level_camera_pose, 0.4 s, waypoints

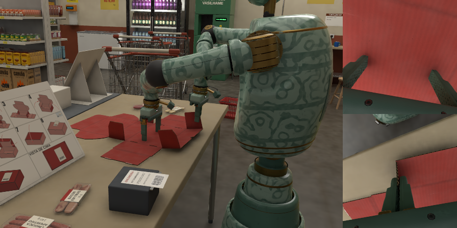R 128 441 1364, -4 100 2, -43 0 -90, 3. L -74 486 1286, 0 100 0, -43 0 -90, 110. Base. Camera 502, 1 29 96, 100 -2 0
R532610591496600502457500410003 L482622572500600500457500410110 B500500500

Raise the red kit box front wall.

R523606595509599495457500410003 L482624571500600500456500410110
